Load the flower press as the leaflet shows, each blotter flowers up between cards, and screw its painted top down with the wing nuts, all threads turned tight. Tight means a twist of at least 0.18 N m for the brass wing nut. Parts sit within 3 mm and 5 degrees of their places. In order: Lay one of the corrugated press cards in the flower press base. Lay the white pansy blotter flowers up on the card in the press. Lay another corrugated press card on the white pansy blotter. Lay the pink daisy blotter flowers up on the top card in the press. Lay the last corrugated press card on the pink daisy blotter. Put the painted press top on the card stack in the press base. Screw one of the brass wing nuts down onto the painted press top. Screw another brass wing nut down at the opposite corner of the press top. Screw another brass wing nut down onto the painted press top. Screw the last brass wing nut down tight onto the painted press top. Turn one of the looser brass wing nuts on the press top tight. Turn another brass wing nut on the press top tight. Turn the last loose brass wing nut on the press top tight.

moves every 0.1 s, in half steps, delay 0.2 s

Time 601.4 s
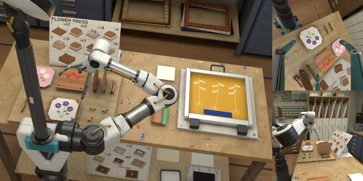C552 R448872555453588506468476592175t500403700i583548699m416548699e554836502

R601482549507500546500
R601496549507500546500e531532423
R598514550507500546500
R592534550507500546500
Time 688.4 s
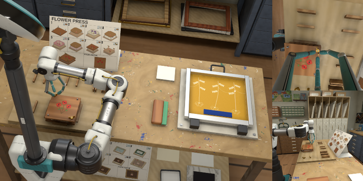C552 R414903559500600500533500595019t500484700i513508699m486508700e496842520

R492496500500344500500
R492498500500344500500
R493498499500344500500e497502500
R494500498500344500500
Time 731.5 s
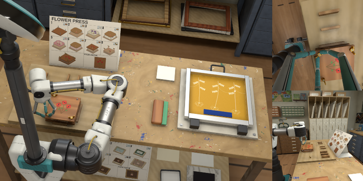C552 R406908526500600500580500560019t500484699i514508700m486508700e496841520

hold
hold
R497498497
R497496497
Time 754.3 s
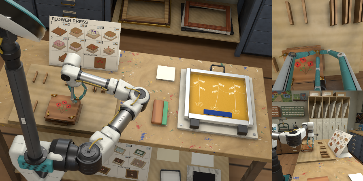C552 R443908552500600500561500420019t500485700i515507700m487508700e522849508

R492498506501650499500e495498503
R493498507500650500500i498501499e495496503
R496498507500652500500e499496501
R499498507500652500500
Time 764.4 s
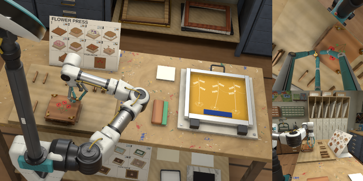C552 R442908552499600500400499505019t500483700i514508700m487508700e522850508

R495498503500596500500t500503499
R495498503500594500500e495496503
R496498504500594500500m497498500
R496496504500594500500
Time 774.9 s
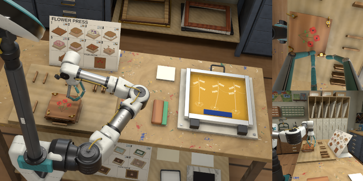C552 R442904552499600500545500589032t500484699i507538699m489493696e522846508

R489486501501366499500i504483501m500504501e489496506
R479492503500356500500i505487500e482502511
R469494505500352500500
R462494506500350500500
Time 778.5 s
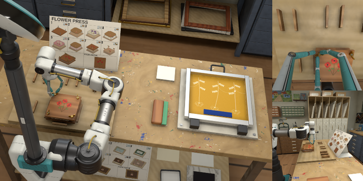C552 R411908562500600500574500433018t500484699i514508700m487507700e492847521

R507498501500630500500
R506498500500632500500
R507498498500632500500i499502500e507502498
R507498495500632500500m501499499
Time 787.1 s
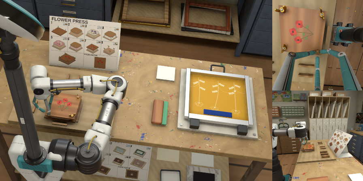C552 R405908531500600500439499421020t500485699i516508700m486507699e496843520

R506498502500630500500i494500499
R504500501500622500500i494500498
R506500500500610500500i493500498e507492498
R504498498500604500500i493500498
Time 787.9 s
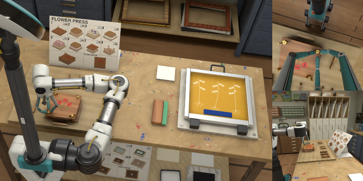C552 R408908533499600500410499544020t500485700i516508700m486507699e499841519

R504498496500600500500i490500498
R502498494500598500500i489500497e508492497
R501498493500598500500
R501498493500598500500i488500497
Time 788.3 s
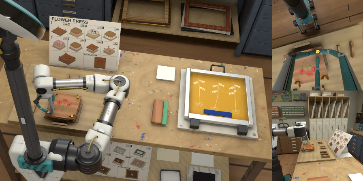C552 R409908532500600500453499588020t500485699i517508700m486507699e500840519

R500498492500600500500i487500497
R498498493500600500500i486501496
R495498493500594500500i484501496
R494498495500568500500t500497501i483501496
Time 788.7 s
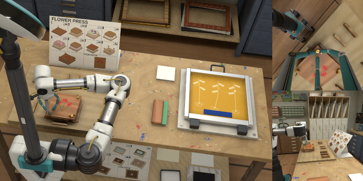C552 R410908532500600500499500600021t500485699i518507700m486507699e500839518

R494498498500540500500i482501496
Ri481501496
Ri480501495
R493498502t500496501i478502495
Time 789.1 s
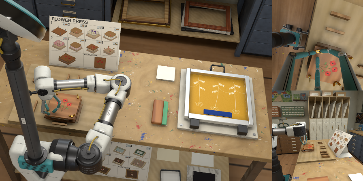C552 R410908530500600500539500592021t500485699i519507700m486507699e500839518

Ri477502494
R492498503500484500500i477502494
R493498505500450500500t500495501i476502494e507500498
R492498506500418500500i476502494e503504500
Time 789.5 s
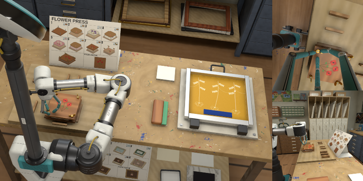C552 R410908530500600500541500591021t500485699i519507700m486507699e500839518

R493498507500400500500i477501493e503506500
R496498504500394500500e503508500
R498496506500392500500
R499492504500406500500t500500499i489499496
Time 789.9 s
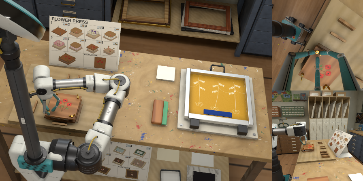C552 R409908531500600500505500600018t500482700i509509699m486507699e499839519

R500486503500430500500t500503499i492500497
R499480501500454500500i494500498
R499472501500468500500i499497499
R497466500500460500500t500501500i504496501
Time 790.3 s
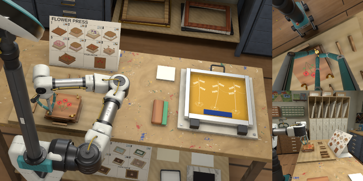C552 R408908532500600500453500588018t500482699i501512696m486507699e499840519

R494464500500438500500i512497503
R497470497500410500500i513499503
R507478495500388500500i509500502e508498497
R526488491500374500500i504500501e526504491
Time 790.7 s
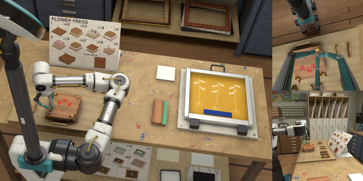C552 R408902533499600499429500570015t500484699i507508697m486507699e499838519

R546492487500368500500i502500501
R566494483500366500500
R580494480500366500500
R589496478500364500500
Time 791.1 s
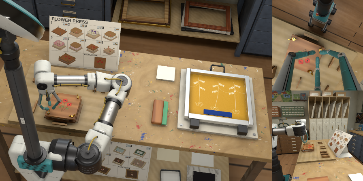C552 R412900532500600499401500516018t500484699i513508699m486507699e502838518

R591498476500364500500
R589500478501364499500e584518454
R582500480501364499500e579516453
R570502482501364499500e564516458
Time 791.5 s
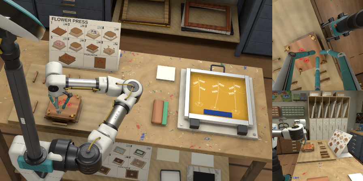C552 R428900528499600499424499435019t500484699i514508699m486507699e519843510

R552504484499364499500e549504466
R531504490499388499500e533484475
R515500495501430499500e520478483
R503498497501468499500
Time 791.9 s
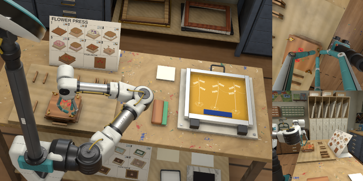C552 R440901525500600500490500400019t500484699i514508699m486507699e528843504

hold
hold
hold
R499498499500500500500
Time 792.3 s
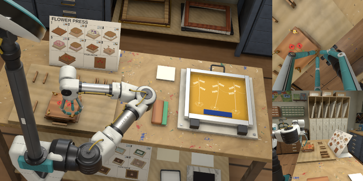C552 R441901525500600500512500401019t500484699i514508699m486507699e528841504

hold
R498506496
R500518494
R500528492500502500500
R500532494
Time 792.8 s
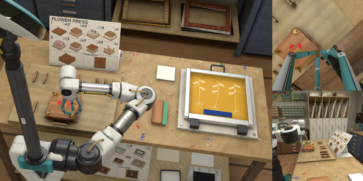C552 R441901525500600500512500401019t500484699i514508699m486507699e528841504

R498530496
R497524497
R497516497500522500500
R497508495500562500500
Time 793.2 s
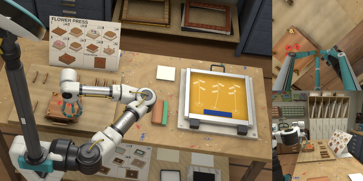C552 R441907524500600500511500401019t500484699i514508699m486507699e529845503

R495502493500600500500
R491500492500622500500e501492499
R490498494500630500500
R490498494500632500500t500501500
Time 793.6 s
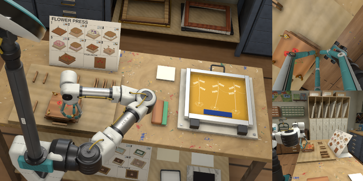C552 R441908524500600500484500401019t500484699i514508699m486507699e529846503

R490498496500632500500
R489498498500632500500t500502500m499499501
R490498499499632499500
R489498501499632499500e497490503
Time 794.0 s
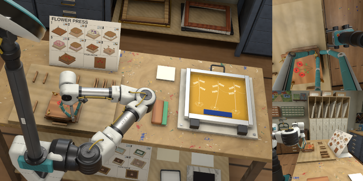C552 R440908523500600500421500438019t500483700i514508699m487508699e529844504

R490498502500626500500
R492498503500614500500
R495498503500602500500t500502499
R495498503500596500500
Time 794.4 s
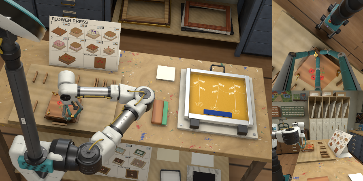C552 R438908524500600500400500508019t500484700i514508699m487508700e527843505

R496498504500594500500
R496498504500592500500m499498500
R496498504500592500500m499497500
R497498503500592500500e503492497
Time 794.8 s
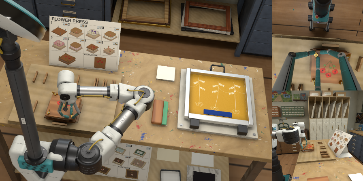C552 R438908524500600500421500561019t500485699i514508699m487509700e527842505

R499498504500592500500m498497499
R500498503500592500500t500501500
R500498503500592500500
R502498504501592499500m498497500
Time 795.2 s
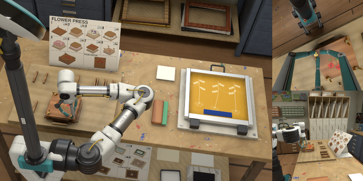C552 R438908525499600500462500592018t500485699i514508699m487509700e527841505

R503498503501592499500
R503498503500592500500m497496500
R503498503500594500500e508492494
R503498500500594500500m495495501
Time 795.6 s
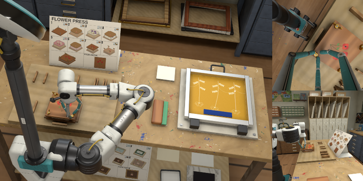C552 R438908526500600500513500599019t500484700i514508699m488509699e527841505

R503498500500592500500t500503499
R503498500500592500500t500504499m493494501
R501498499500576500500t500505499m491493501
R500498500500550500500t500506498
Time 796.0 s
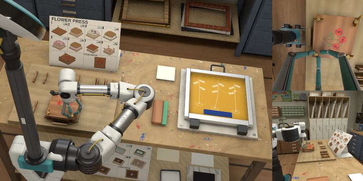C552 R439908527500600500561500579019t500482700i514508699m490510699e527839504

R499498499t500508498m489492501
Rm488491502
Rt500509498m487491502
R497498497501502499500t500510497m486491501
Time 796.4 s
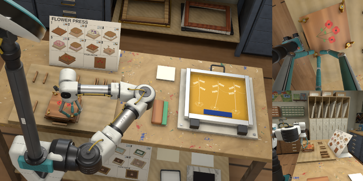C552 R440908527500600500584500555020t500481700i514508699m491510699e528839504

Rt500511497m485490501
Rt500511497
R499498499t500511497m484489501
Rt500512497m483489501
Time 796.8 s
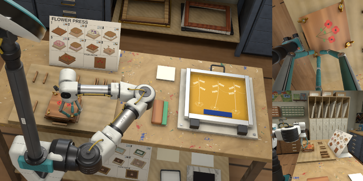C552 R439908527500600500584500554020t500481700i514508699m491510699e528839504

R497498497500486500500m483488501
R494498498500446500500t500513496m483488501
R493498496500408500500m483488501e500504500
R491498495500380500500t500512496m484489501e500504500
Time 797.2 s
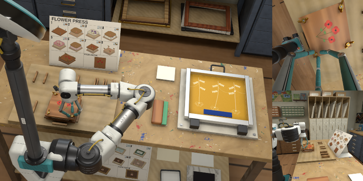C552 R439908527500600500583500556019t500482700i514508699m489510699e528839504

R494494492500384500500t500511497m486490501
R495488493500412500500m489492501
R497482495500442500500m492493500
R498472496500464500500t500505498m496492499
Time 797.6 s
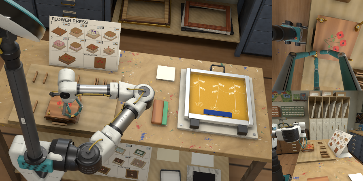C552 R438908527500600500540500592020t500487699i514508699m480504700e527839505

R497466497500462500500t500503499m502496499
R496464496500444500500t500496501m507500499
R495458493500432500500t500492502m511508499
R500442494500448500500t500492502m510508499
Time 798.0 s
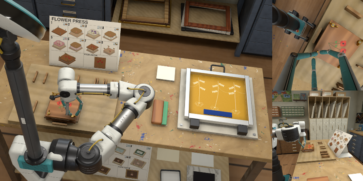C552 R438905526499600500511500599020t500494697i514508699m473497700e527838505

R510424495t500491501i503502500m503508500
R530408497t500489501i508505500m495507500
R552404496t500486500i512507500m489508500
R573410493t500484500i514508500m486509500
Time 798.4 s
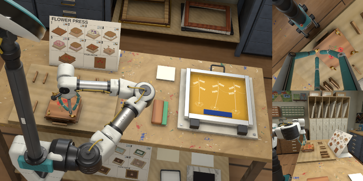C552 R439896526499600500481500598021t500483699i514508699m485507699e527834504

R583420491t500484500i515509500m485509500
R583432491t500484500i515509500m485509500e560472438
R573442493t500484500i515509500m485509500e550472440
R556456494t500484500i515508500m485508500e538466448
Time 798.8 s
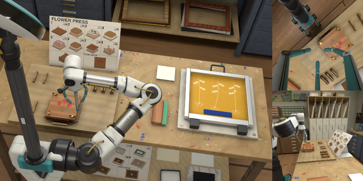C552 R449882525499600500480500598060t500463699i531518699m469518699e534828497

R538468494t500484500i515508500m486508500e527466457
R520480496t500484500i514508500m486508500e514478475
Rt500484500i514509500m486509500
Rt500488500i510506500m489506500
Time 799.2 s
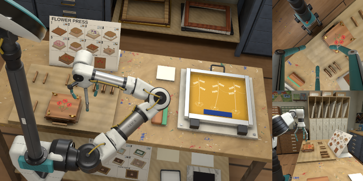C552 R460874524499600500480500598106t500441700i551529700m449529700e541822488

Rt500494500
hold
hold
hold
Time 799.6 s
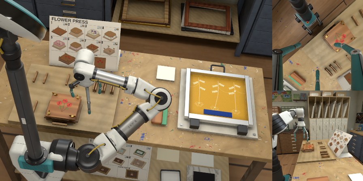C552 R461873524499600500481500598139t500424700i565538700m434538700e542821487

hold
R496498499
hold
hold
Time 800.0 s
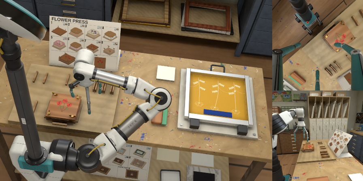C552 R461873524500600500481500598140t500424700i566538700m434538700e542821487

hold
hold
hold
hold
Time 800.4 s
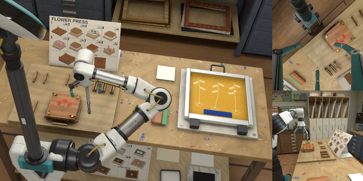C552 R461873524499600500481500598140t500424700i566538700m434538700e542821487

done
